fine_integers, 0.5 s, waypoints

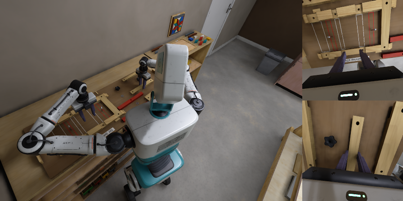R 573 -194 33, 0 0 -100, -96 -28 1, 34. L 360 300 158, 0 0 -100, 25 -97 0, 55. Base. Camera -257 309 984, 52 -39 -76, -50 -86 11
57277,-19432,3349,25078,-18809,-13,3449,36025,30049,15781,-31147,-4026,-24,5457,0,0,0

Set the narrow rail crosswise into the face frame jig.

57266,-19445,7362,25080,-18810,-22,0,36027,30055,15784,-31154,-4036,-6,5458,-7,-1,-2
